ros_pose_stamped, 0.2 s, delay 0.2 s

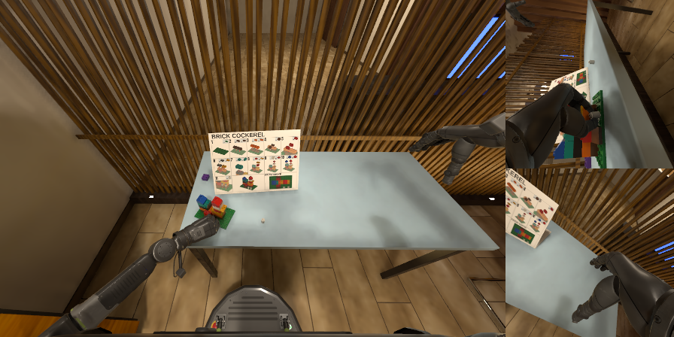R 393 -469 393, 0 0 -100, 100 0 0, 96, tips 15 -12 123, 21 106 124, 4 106 125, -13 107 122, -28 104 102. L 401 168 29, 75 -6 -66, -13 96 -23, 3, tips 16 -34 124, 16 -59 125, 6 -45 63, -10 -43 56, -22 -42 51. Base. Head 0 46. Camera 77 -1 706, 69 0 -73, 0 -100 0
right_pose: {position: {x: 0.3935, y: -0.4695, z: 0.3931}, orientation: {x: -0.706, y: -0.708, z: 0.001, w: 0.002}}
right_gripper: {position: 0.0960}
right_thumb: {thumb_x: 0.0150, thumb_y: -0.0120, thumb_z: 0.1231}
right_index: {index_x: 0.0211, index_y: 0.1056, index_z: 0.1242}
right_middle: {middle_x: 0.0040, middle_y: 0.1063, middle_z: 0.1253}
right_ring: {ring_x: -0.0125, ring_y: 0.1067, ring_z: 0.1216}
right_little: {little_x: -0.0281, little_y: 0.1044, little_z: 0.1022}
left_pose: {position: {x: 0.4015, y: 0.1677, z: 0.0290}, orientation: {x: -0.106, y: 0.904, z: -0.081, w: 0.406}}
left_gripper: {position: 0.0035}
left_thumb: {thumb_x: 0.0159, thumb_y: -0.0339, thumb_z: 0.1239}
left_index: {index_x: 0.0160, index_y: -0.0594, index_z: 0.1251}
left_middle: {middle_x: 0.0061, middle_y: -0.0454, middle_z: 0.0630}
left_ring: {ring_x: -0.0100, ring_y: -0.0426, ring_z: 0.0560}
left_little: {little_x: -0.0218, little_y: -0.0420, little_z: 0.0510}
base: {forward: 0.0000, left: 0.0000, turn_left: 0.000}
head: {pan: 0.000, tilt: 0.801}

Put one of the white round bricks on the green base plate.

right_pose: {position: {x: 0.3934, y: -0.4695, z: 0.3931}, orientation: {x: -0.706, y: -0.708, z: 0.001, w: 0.002}}
left_pose: {position: {x: 0.4043, y: 0.1639, z: 0.0296}, orientation: {x: -0.103, y: 0.909, z: -0.071, w: 0.398}}
left_gripper: {position: 0.0000}
left_thumb: {thumb_x: 0.0168, thumb_y: -0.0439, thumb_z: 0.1209}
left_index: {index_x: 0.0173, index_y: -0.0494, index_z: 0.1212}
left_middle: {middle_x: 0.0060, middle_y: -0.0455, middle_z: 0.0630}
left_ring: {ring_x: -0.0101, ring_y: -0.0429, ring_z: 0.0559}
left_little: {little_x: -0.0215, little_y: -0.0420, little_z: 0.0509}
base: {forward: 0.0000, left: 0.0001, turn_left: 0.000}
head: {pan: -0.001, tilt: 0.800}
